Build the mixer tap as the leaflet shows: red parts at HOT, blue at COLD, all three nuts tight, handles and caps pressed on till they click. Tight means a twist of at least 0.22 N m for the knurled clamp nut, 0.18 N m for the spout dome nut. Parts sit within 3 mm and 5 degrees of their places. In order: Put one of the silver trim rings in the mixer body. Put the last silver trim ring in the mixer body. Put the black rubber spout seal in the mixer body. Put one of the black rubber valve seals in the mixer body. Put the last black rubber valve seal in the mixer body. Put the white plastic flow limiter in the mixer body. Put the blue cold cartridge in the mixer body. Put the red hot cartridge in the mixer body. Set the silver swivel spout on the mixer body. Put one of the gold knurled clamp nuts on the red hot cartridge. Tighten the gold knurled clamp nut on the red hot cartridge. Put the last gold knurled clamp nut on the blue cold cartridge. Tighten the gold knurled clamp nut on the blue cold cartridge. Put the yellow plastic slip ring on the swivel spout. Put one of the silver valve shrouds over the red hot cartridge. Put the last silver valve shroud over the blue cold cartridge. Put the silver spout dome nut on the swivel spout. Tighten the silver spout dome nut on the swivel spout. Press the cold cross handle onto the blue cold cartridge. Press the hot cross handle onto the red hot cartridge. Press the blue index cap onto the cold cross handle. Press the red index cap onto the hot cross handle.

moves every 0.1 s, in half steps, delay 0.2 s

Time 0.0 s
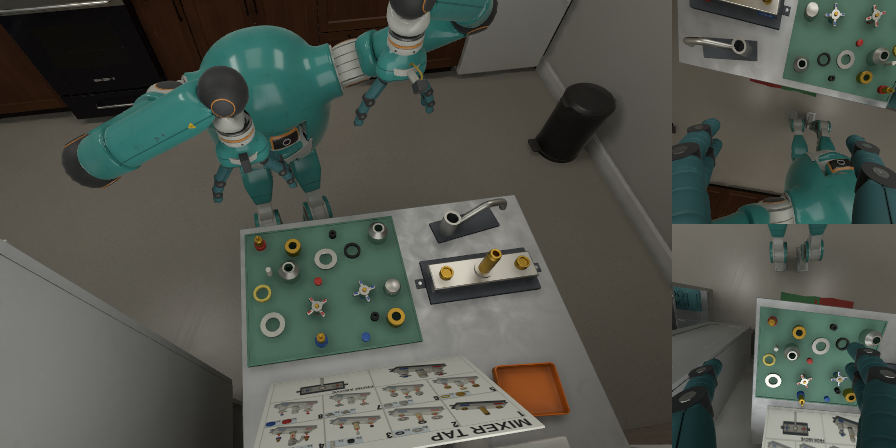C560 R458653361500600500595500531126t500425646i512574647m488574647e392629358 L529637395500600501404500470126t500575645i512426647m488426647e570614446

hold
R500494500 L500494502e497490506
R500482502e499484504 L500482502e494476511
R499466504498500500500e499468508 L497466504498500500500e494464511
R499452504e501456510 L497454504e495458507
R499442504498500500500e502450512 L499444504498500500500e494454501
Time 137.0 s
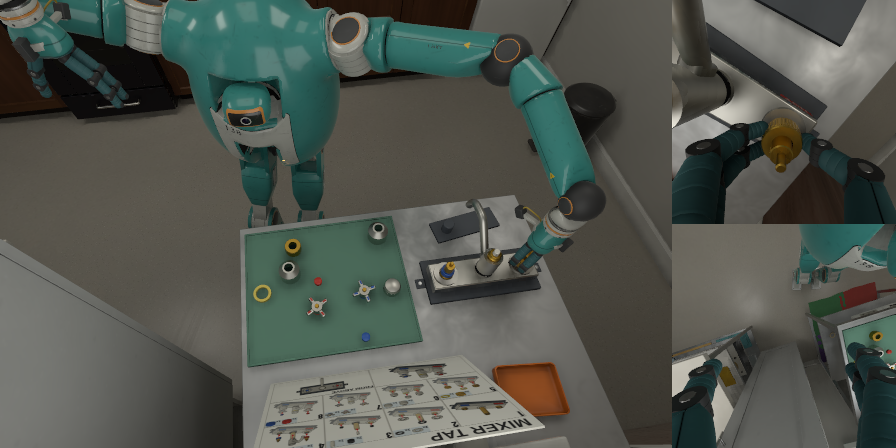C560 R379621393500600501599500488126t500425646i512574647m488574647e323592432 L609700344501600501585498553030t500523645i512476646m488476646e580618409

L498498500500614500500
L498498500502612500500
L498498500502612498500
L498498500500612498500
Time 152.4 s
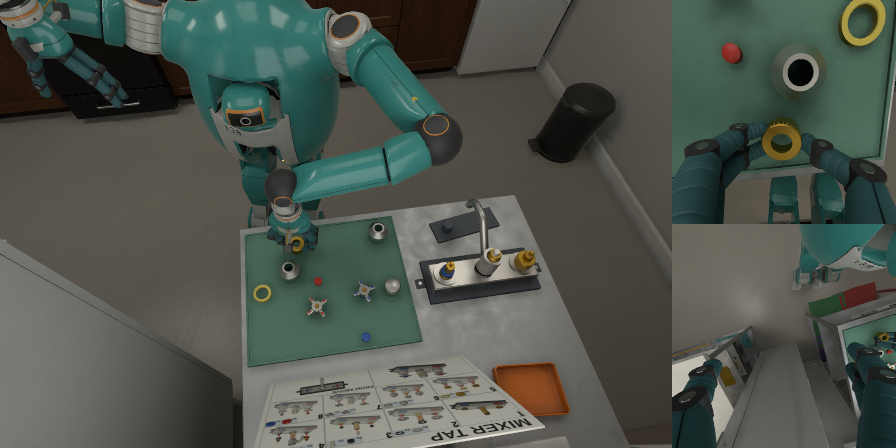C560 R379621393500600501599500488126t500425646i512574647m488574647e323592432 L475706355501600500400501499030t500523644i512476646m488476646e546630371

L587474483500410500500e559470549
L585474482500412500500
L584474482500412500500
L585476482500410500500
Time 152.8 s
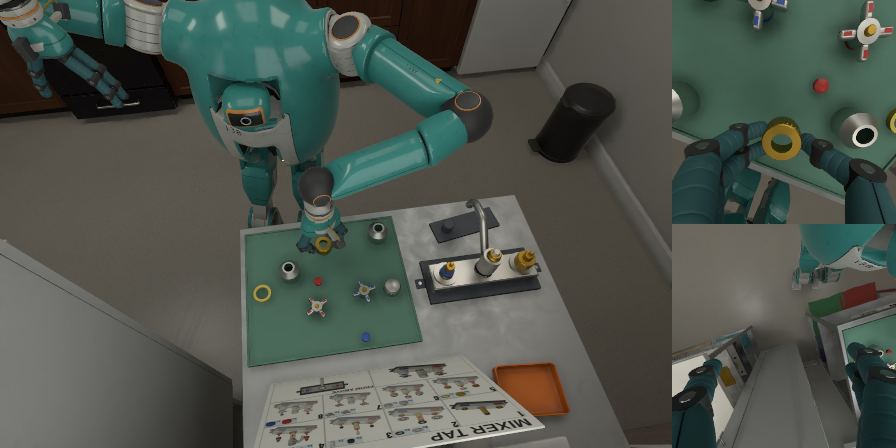C560 R379621393500600501599500488126t500425646i512574647m488574647e323592432 L493700351500600500420501441030t500523644i512476646m488476646e559624381

L586476480500410500500
L588474481500410500500
L588474481500412500500
L585476482500412500500
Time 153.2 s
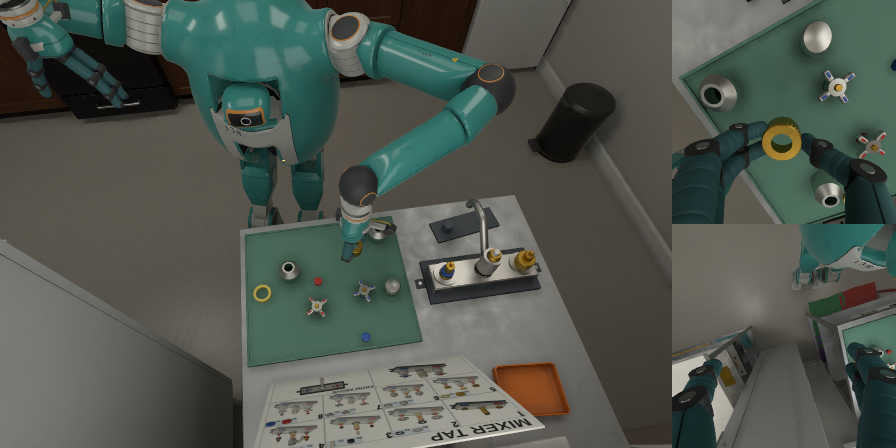C560 R379621393500600501599500488126t500425646i512574647m488574647e323592432 L512694348500600500473500404030t500523644i512476646m488476646e570620392

L586476480500412500500
L586476480500412500500e517482537
L588474481500412500500e513478534
L586474480498412500500
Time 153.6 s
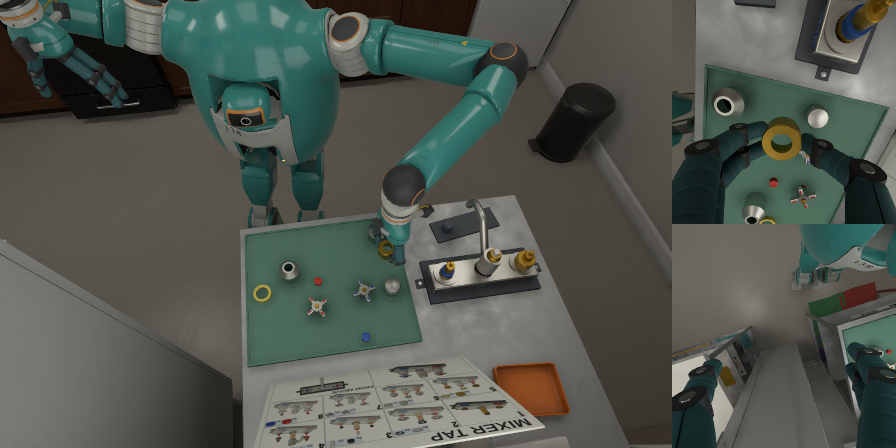C560 R379621393500600501599500488126t500425646i512574647m488574647e323592432 L528690344500600500531500405030t500523644i512476646m488476646e576616402

L585476482500412500500
L586476480500412500500
L584480480498416500500
L565498487498434500500
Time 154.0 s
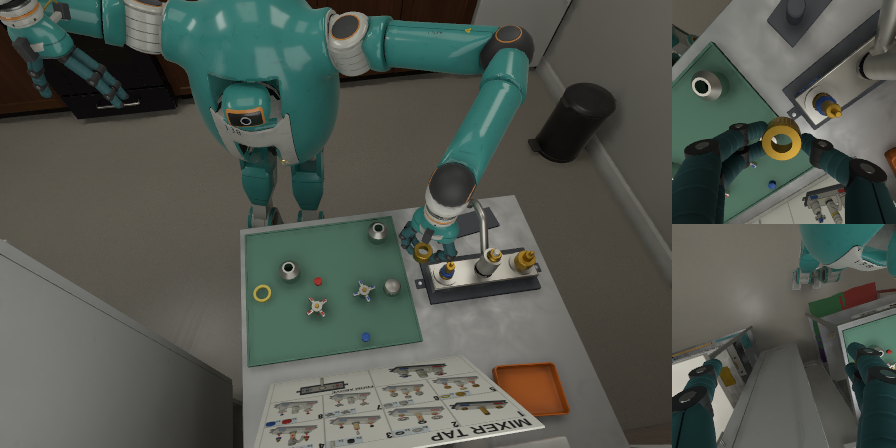C560 R379621393500600501599500488126t500425646i512574647m488574647e323592432 L549684340501600499587499451030t500523644i512476646m488476646e578613408

L540512492500460498500
L519512497500480498500
hold
hold
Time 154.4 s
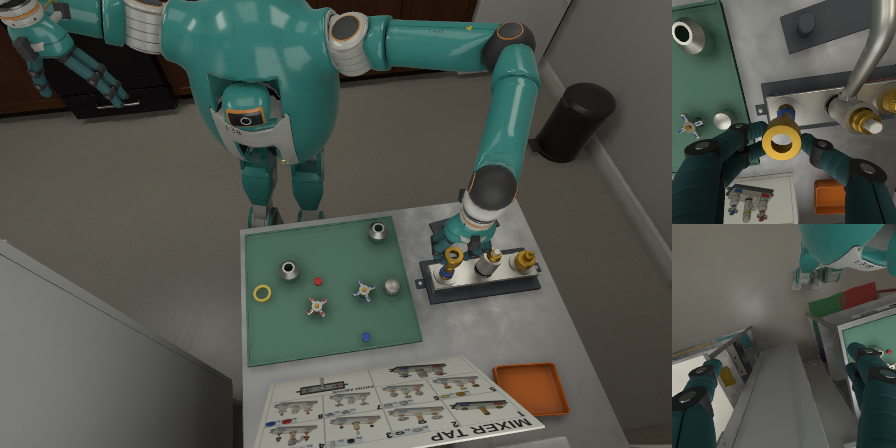C560 R379621393500600501599500488126t500425646i512574647m488574647e323592432 L563682337501600498600499495030t500523644i512476646m488476646e579613410

hold
hold
L500504500503476507500
L500510500505450509500
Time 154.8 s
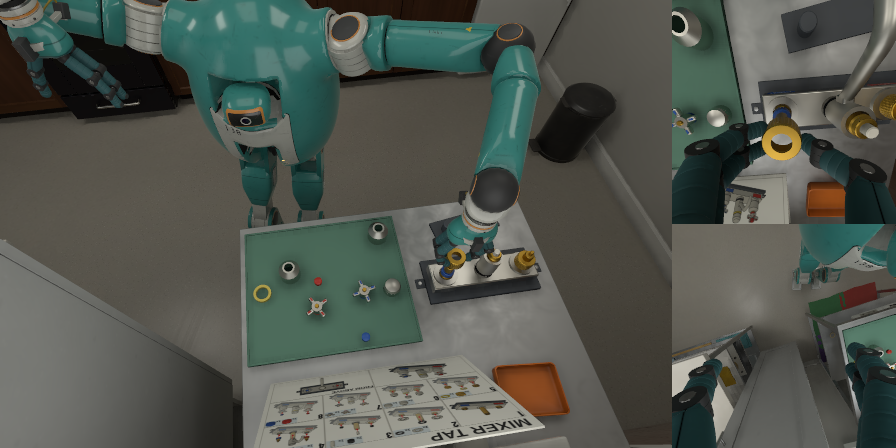C560 R379621393500600501599500488126t500425646i512574647m488574647e323592432 L564683337502600499600498501030t500523644i512476646m488476646e579613410

L502518500503440507500
L500524500502438502500
L500528502502436502500
L500528502500438500500
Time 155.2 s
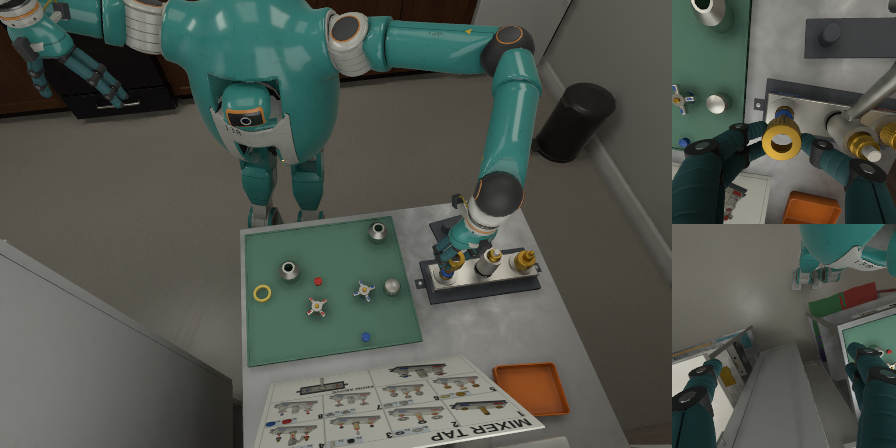C560 R379621393500600501599500488126t500425646i512574647m488574647e323592432 L564685337498600500596502529030t500523644i512476646m488476646e579614409

L500528502500442500500
L500524500500450500500
L500512500500470500500
Lt500473488i500525490
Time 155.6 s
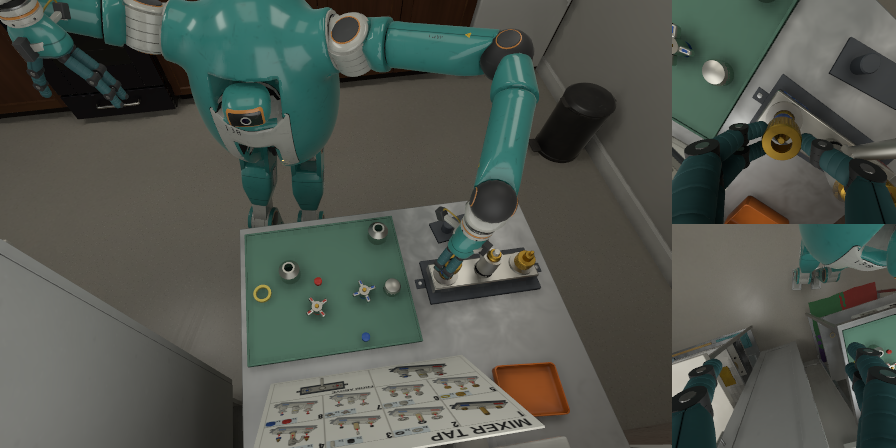C560 R379621393500600501599500488126t500425646i512574647m488574647e323592432 L564692337498600500573502569030t500523644i512476646m488476646e579616409

L500500500500498500500
hold
hold
hold
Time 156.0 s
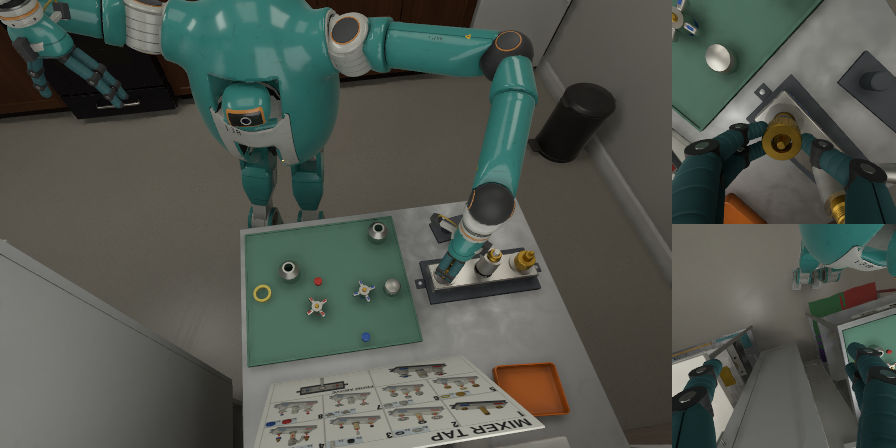C560 R379621393500600501599500488126t500425646i512574647m488574647e323592432 L564693337498600499562502578030t500523644i512476646m488476646e579616408

L500504500
L500508500
L500510500
L500510500
L500510500
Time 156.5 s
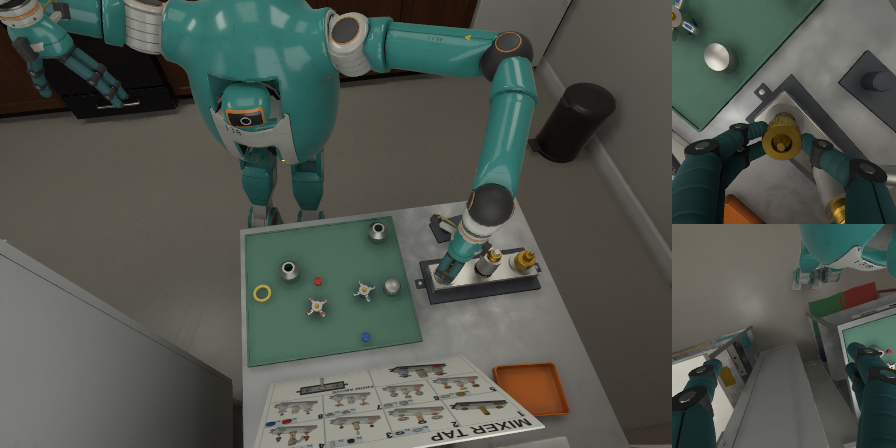C560 R379621393500600501599500488126t500425646i512574647m488574647e323592432 L564694337498600499562501578030t500523644i512476646m488476646e579617408

L500510500
L500508500
L500508500
L500510500
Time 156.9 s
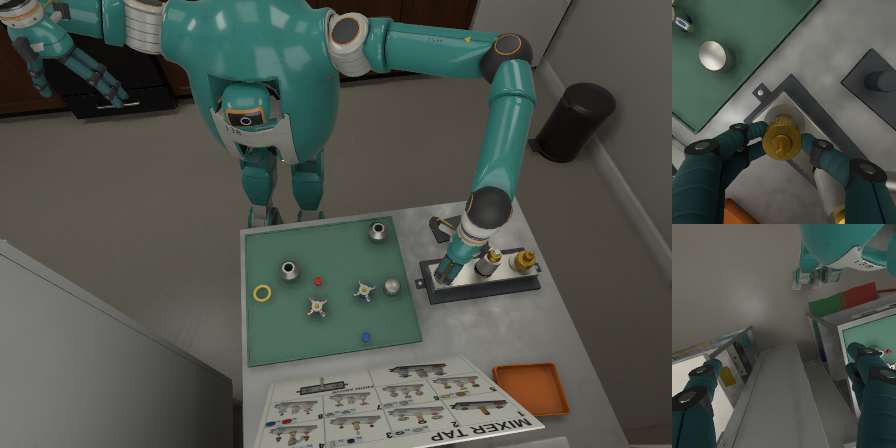C560 R379621393500600501599500488126t500425646i512574647m488574647e323592432 L564697337498600499562501578030t500523644i512476646m488476646e579617408

L500510500
L500506500
hold
hold
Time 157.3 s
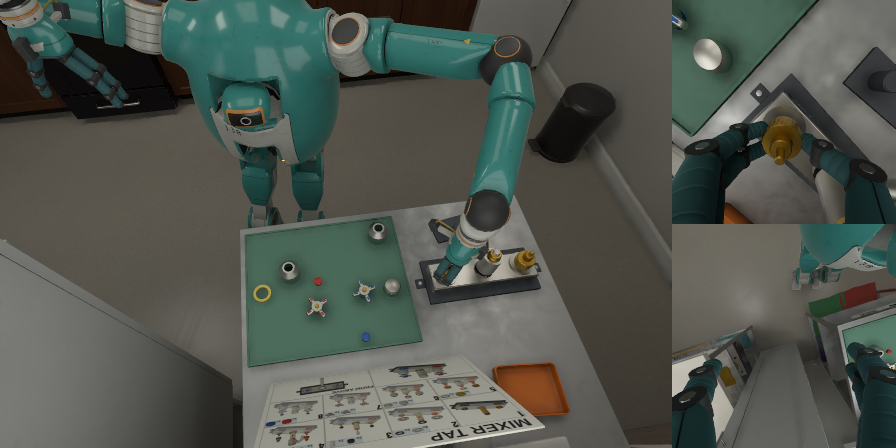C560 R379621393500600501599500488126t500425646i512574647m488574647e323592432 L564699337498600500563501578030t500524644i512476646m488477646e579618407

L500500498500524500500e498494500
L500500498500550500500
L500500498500578500500
L498500498500600500500
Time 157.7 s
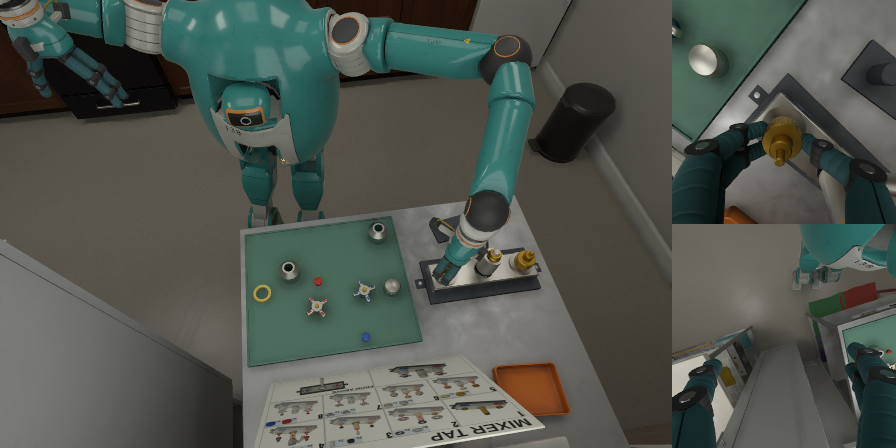C560 R379621393500600501599500488126t500425646i512574647m488574647e323592432 L564699337498600500571501570030t500524644i512476646m488477646e579618407

L498500498498610500500
L498500498498612500500
L498500500500612500500
L498500500500612498500e497500493
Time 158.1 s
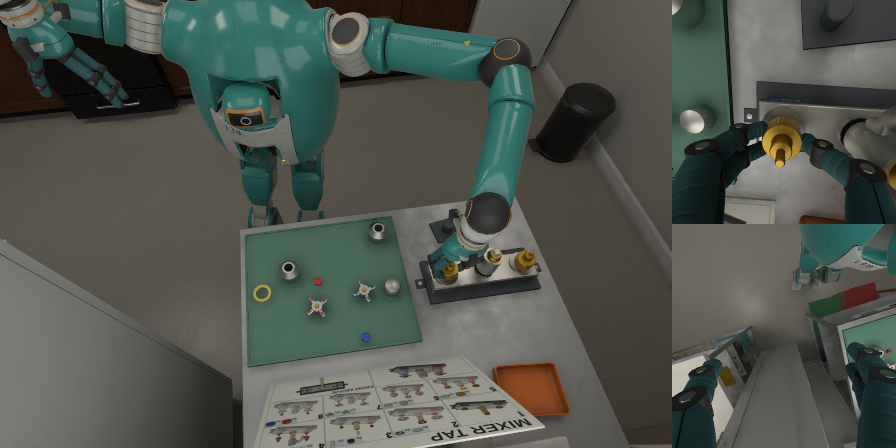C560 R379621393500600501599500488126t500425646i512574647m488574647e323592432 L564699337498600501600502504030t500524644i512476646m488477646e579618406

L498500500500612498500
L498500500500614498500
L498500502500614500500
L498500502500612500500
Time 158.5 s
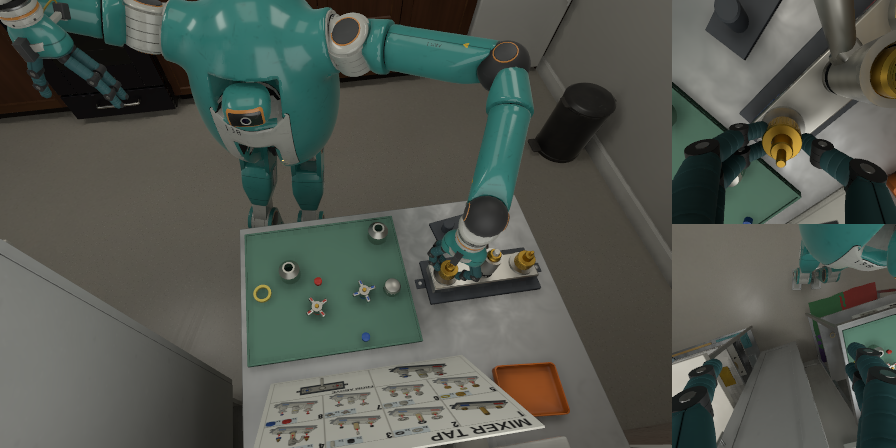C560 R379621393500600501599500488126t500425646i512574647m488574647e323592432 L564699336500600503578502437030t500524644i512476646m488477646e578619405

L500500502500612500500
L500500502498614498500e500494502
L499500504498612498500
L501500504500610500500
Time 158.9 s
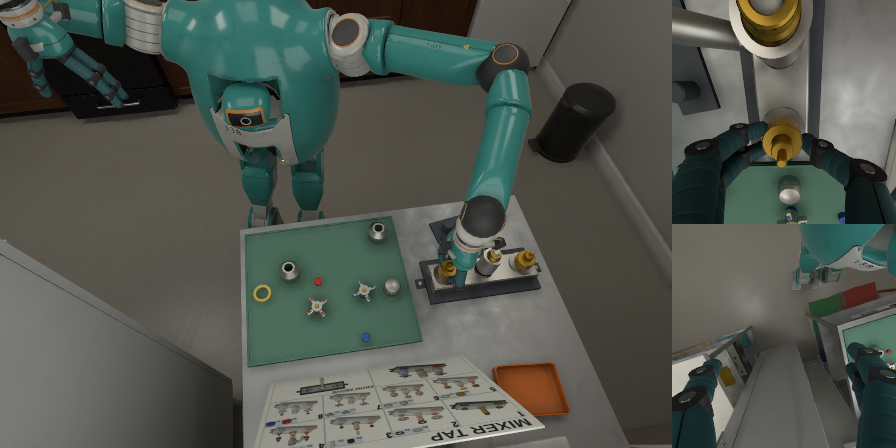C560 R379621393500600501599500488126t500425646i512574647m488574647e323592432 L564699336501600503505503400030t500524644i512476646m488477646e578620405

L502502502500612500500
L502500502498612500500
L502500502498612498500
L502502502500612498500
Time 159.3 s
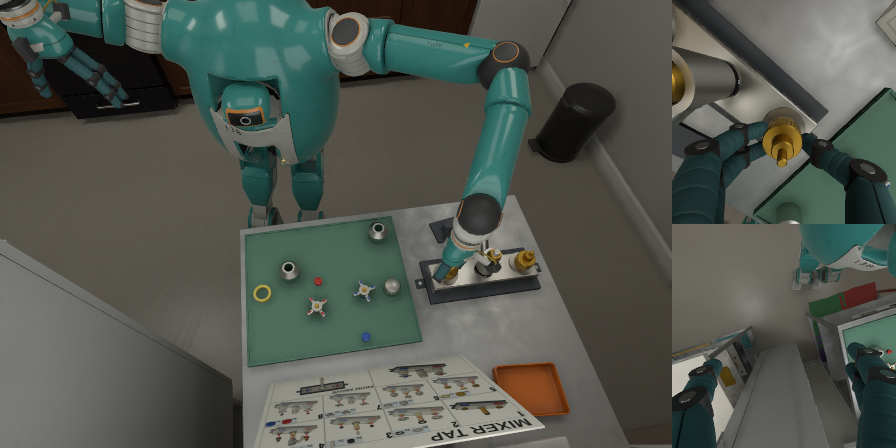C560 R379621393500600501599500488126t500425646i512574647m488574647e323592433 L563699337503600501423503437030t500524644i512476646m488477646e578619406

L504500503500612500500
L504500501500612500500e503494508
L504500501498612500500
L504500501498612500500
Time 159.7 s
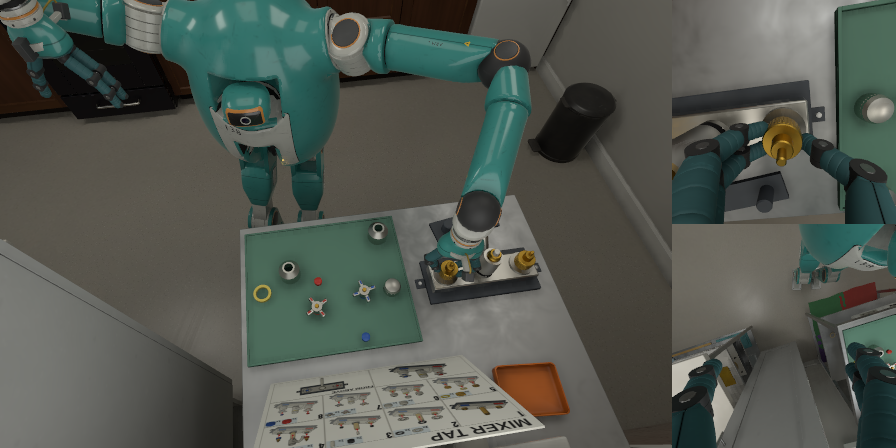C560 R379621393500600501599500488126t500425646i512574647m488574647e323592433 L563699337503600499401503514030t500524644i512476646m488477646e579620407

L504500499498612500500
L502500498500614498500
L502500498498612498500
L502500498498604500500
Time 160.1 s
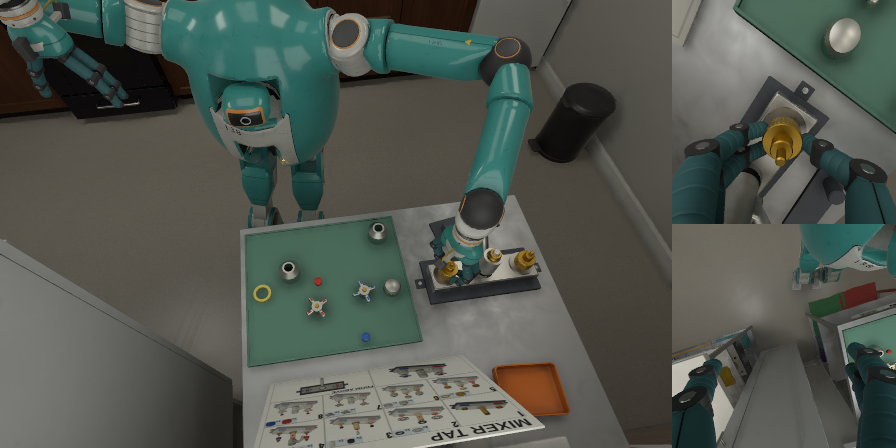C560 R379621393500600501599500488126t500425646i512574647m488574647e323592432 L564699337501600498436502577030t500524644i512476646m488477646e580619408

L502500498500566500500
L500500498500524500500
L500500498
hold
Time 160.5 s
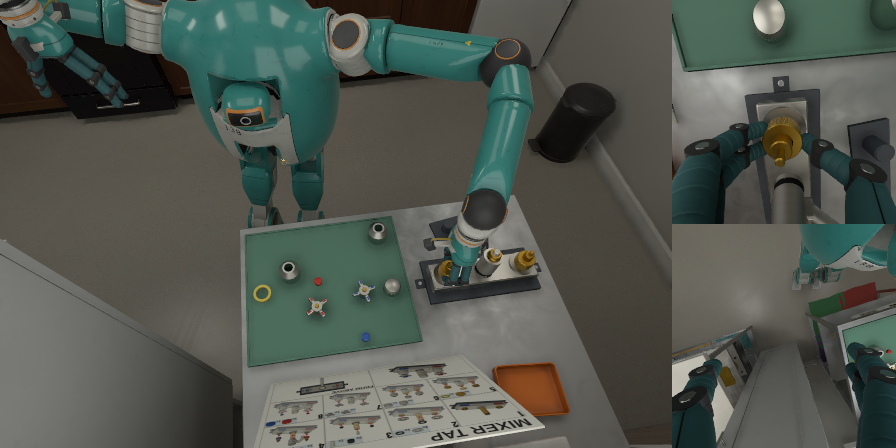C560 R379621393500600501599500488126t500425646i512574647m488574647e323592432 L564699337499600498501502600030t500524644i512476646m488477646e580620409

Lt500479492i500519493m500518494
Lt500493498i500507498m500506498
L500500498500496500500t500501500i500499500m500499500
L500502498500490500500t500502500i500498500m500498500e498492500
L500502500500478500500t500502500i500497500m500497500
L500500500502442500500m500498500
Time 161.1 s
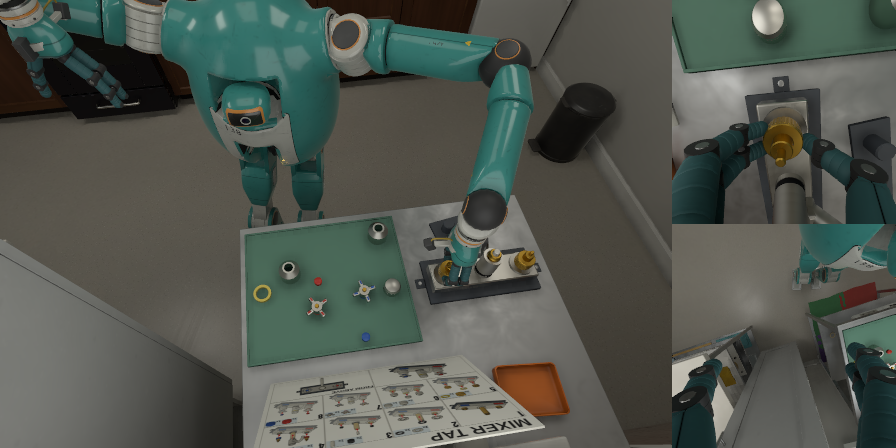C560 R379621393500600501599500488126t500425646i512574647m488574647e323592432 L564699337499600498501502600033t500526645i512476646m488476646e580620408

L498502500504406501500
L498500500504388501500
L498500500502384500500t500499500
L498500500502382500500
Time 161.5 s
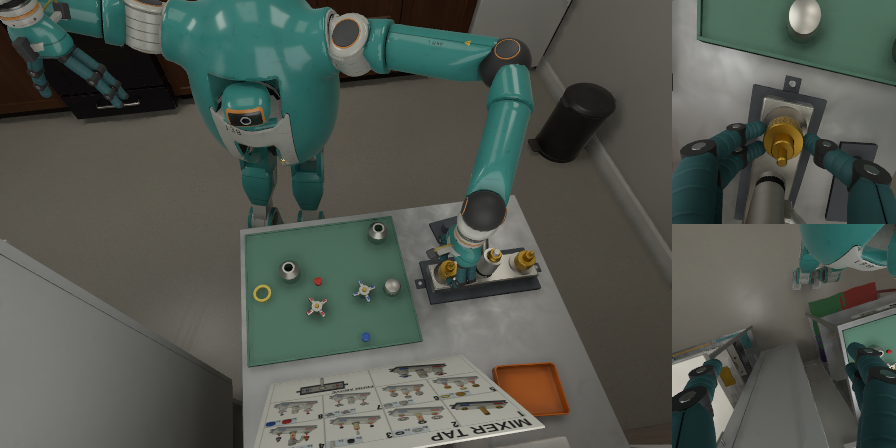C560 R379621393500600501599500488126t500425646i512574647m488574647e323592432 L564699337500600499461501592037t500528645i512473646m488474646e579620408

L498500500502382502500
L500500498502384502500
L500500498500384500500e498496498
L500500498500384500500
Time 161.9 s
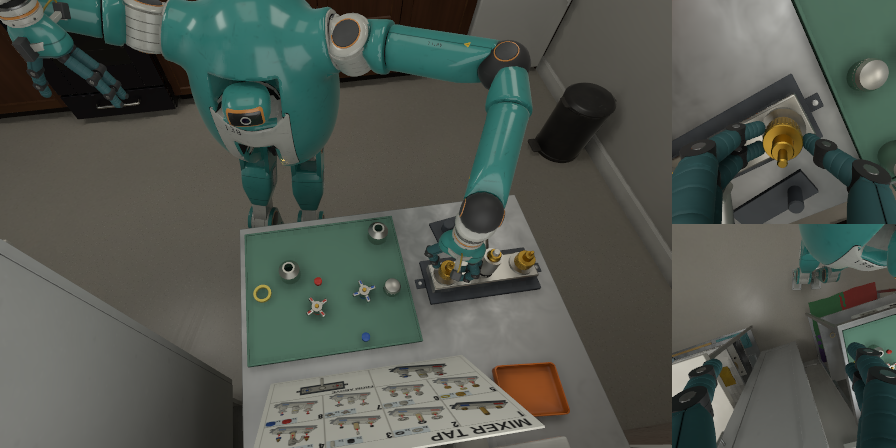C560 R379621393500600501599500488126t500425646i512574647m488574647e323592432 L563699337501600500408501540037t500527645i512473646m488474646e579620407

L500500498500384502500
L502502500500382502500
L502500500502382500500e498494500
L500500500502384500500
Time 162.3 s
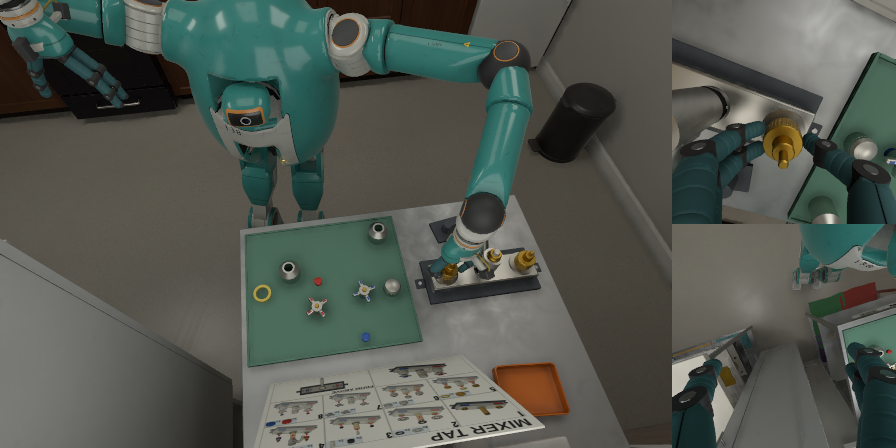C560 R379621393500600501599500488126t500425646i512574647m488574647e323592432 L564699337501600500415501447037t500527645i512473646m488473646e579620406

L500500500500384500500
L502502500500384500500
L502500500500382502500
L502500500500382502500
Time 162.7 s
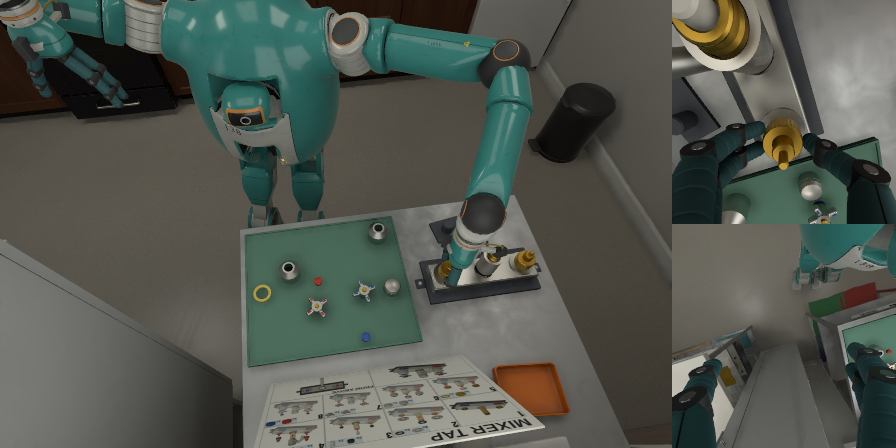C560 R379621393500600501599500488126t500425646i512574647m488574647e323592433 L564699337501600500485501401037t500527645i512473646m488473646e579619406

L500500500502384500500
L500498500502384500500e497492495
L500500500500382502500
L500500502500382502500m500499500
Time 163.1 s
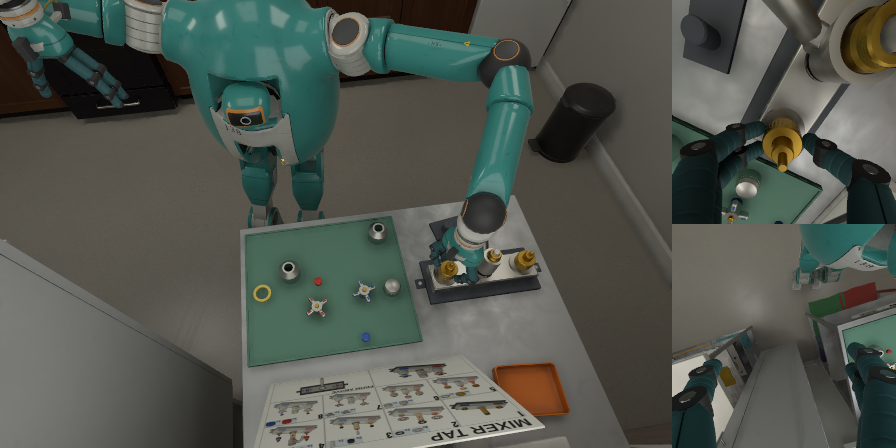C560 R379621393500600501599500488126t500425646i512574647m488574647e323592432 L564699337501600500566500425037t500527645i512473646m488473646e579619406

L502500502502384500500
L502500502502384500500
L500500500500384500500
L498500500500382502500t500501500
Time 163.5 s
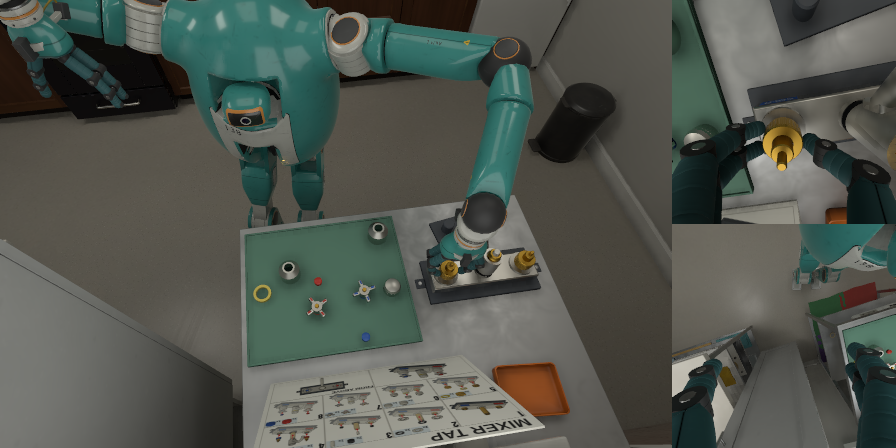C560 R379621393500600501599500488126t500425646i512574647m488574647e323592432 L564699337501600501600499501037t500527645i512473646m488473646e579618406

L500500502500390502500
L500500502500430500500i500499500
L500500500500474500500t500501500m500499500
Li500499501
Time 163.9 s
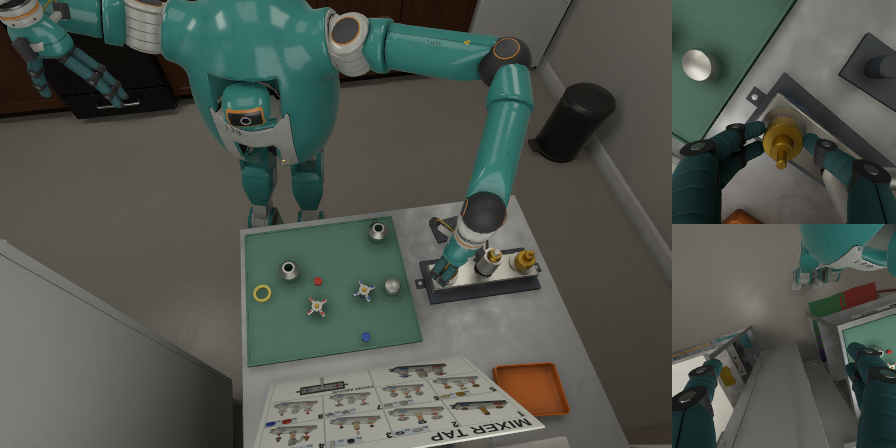C560 R379621393500600501599500488126t500425646i512574647m488574647e323592432 L564699337501600500565499576038t500528645i512473646m488473646e579618407

Lt500502501m500499501
L500500500500502500500t500497501i500503501m500503501
L500500500500506500500t500490501i500510500m500510501
L500500500500514500500t500492499i500506499m500506499
